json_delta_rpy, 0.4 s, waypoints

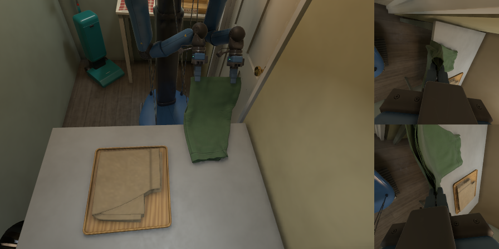R 368 3 205, 59 -16 -79, 76 -21 61, 7. L 423 181 201, 59 -16 -79, 76 -21 61, 7. Base. Camera 1063 -387 937, -50 27 -82, 34 93 10

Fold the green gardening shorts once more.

{"right": {"position": {"x": 10.7, "y": -5.3, "z": 0.2}, "rotation": {"roll": 0.1, "pitch": 1.1, "yaw": 0.8}, "grip": 0.09}, "left": {"position": {"x": 0.9, "y": -3.2, "z": 2.0}, "rotation": {"roll": 0.1, "pitch": 1.1, "yaw": 0.8}}, "base": {"forward": 0.1, "left": 0.0, "turn_left": 0.0}}
